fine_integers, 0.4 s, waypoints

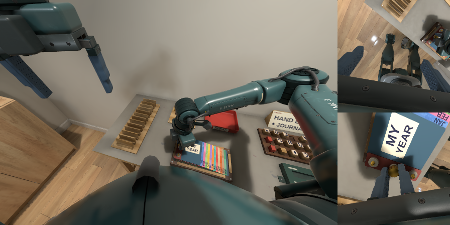R 332 -94 82, 0 0 -100, -99 -16 0, 19. L 321 145 400, 0 0 -100, 0 -100 0, 110. Base. Head -8 47. Camera 109 -11 529, 68 -10 -73, -14 -99 0
33215,-9399,8197,-23909,20331,43,1877,32136,14485,39960,31396,18,-6,11000,0,0,0,-1404,8126

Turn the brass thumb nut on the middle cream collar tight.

33228,-9301,8197,-23925,20328,32,3377,32137,14479,39958,31398,17,-8,11000,-3,12,-1,-1404,8126
